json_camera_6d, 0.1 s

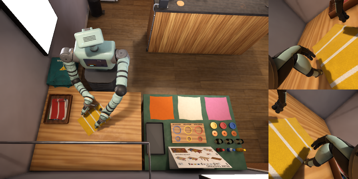R -466 222 1427, -5 38 92, -67 68 -32, 45, tips 12 11 105, 18 68 105, 4 68 105. L -334 331 1391, -5 37 93, 71 -64 29, 45, tips 13 -11 105, 18 -68 106, 3 -68 106. Base. Camera 1495, 4 -37 -93
{"right": {"position": [-0.466, 0.222, 1.427], "rotation": [0.744, 0.630, -0.223, -0.666, 0.675, -0.317], "gripper": 0.045, "thumb": [0.012, 0.011, 0.105], "index": [0.018, 0.068, 0.105], "middle": [0.004, 0.068, 0.105]}, "left": {"position": [-0.334, 0.331, 1.391], "rotation": [-0.703, -0.671, 0.234, 0.709, -0.641, 0.292], "gripper": 0.045, "thumb": [0.013, -0.011, 0.105], "index": [0.018, -0.068, 0.106], "middle": [0.003, -0.068, 0.106]}, "base": [0.000, 0.000, 0.000]}

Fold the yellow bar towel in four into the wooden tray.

{"right": {"position": [-0.456, 0.219, 1.437], "rotation": [0.673, 0.697, -0.250, -0.739, 0.611, -0.284], "gripper": 0.045, "thumb": [0.013, 0.011, 0.105], "index": [0.018, 0.068, 0.105], "middle": [0.004, 0.068, 0.105]}, "left": {"position": [-0.344, 0.335, 1.397], "rotation": [-0.659, -0.709, 0.251, 0.751, -0.600, 0.277], "gripper": 0.045, "thumb": [0.013, -0.011, 0.105], "index": [0.018, -0.068, 0.106], "middle": [0.003, -0.068, 0.106]}, "base": [0.000, 0.000, 0.000]}
